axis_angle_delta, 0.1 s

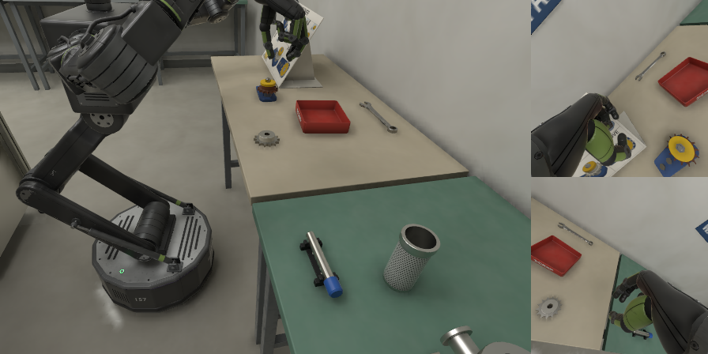R 495 -259 1142, 0 0 -100, 100 0 0, 24, tips 15 28 125, 24 66 126, 6 66 125, -10 40 66, -21 39 60. L 548 244 1089, 0 0 -100, -100 0 0, 16, tips 17 -25 106, 18 -69 108, 6 -44 74, -10 -41 66, -22 -39 60. Base. Camera 439 -923 1325, 5 79 -61, 100 -2 4

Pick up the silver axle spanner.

right position: -0.1 0.0 0.0; rotation: 0.30 -0.95 0.13 0.1; gripper: 2.4; thumb: 0.0 -0.1 0.0; index: -0.1 0.0 0.0; middle: 0.0 0.0 0.0; ring: -0.1 0.0 0.0; little: 0.0 0.0 0.0
left position: -0.1 0.0 0.0; rotation: 0.36 -0.92 0.15 0.1; gripper: 1.7; thumb: 0.0 0.0 0.0; index: 0.0 0.0 0.0; middle: 0.0 0.0 0.0; ring: 0.0 0.0 0.0; little: 0.0 -0.1 0.0
base: 4.3 -2.1 -6.5
